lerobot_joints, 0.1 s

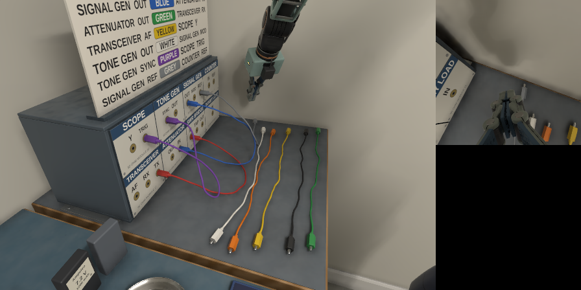R joints -6 54 -38 87 50 23 -19, 675 -264 124, 41 -30 -86, -58 -81 0, 0. Torso joints 443. Camera 235 477 440, 54 -67 -51, -79 -62 -3
{"j1.pos": -5.8, "j2.pos": 53.8, "j3.pos": -37.7, "j4.pos": 87.5, "j5.pos": 50.3, "j6.pos": 22.7, "j7.pos": -18.9, "grip.pos": 0, "t1.pos": 443.2}

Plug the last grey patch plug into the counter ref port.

{"j1.pos": -5.9, "j2.pos": 54.1, "j3.pos": -37.9, "j4.pos": 87.5, "j5.pos": 50.5, "j6.pos": 22.6, "j7.pos": -18.4, "grip.pos": 16, "t1.pos": 443.2}
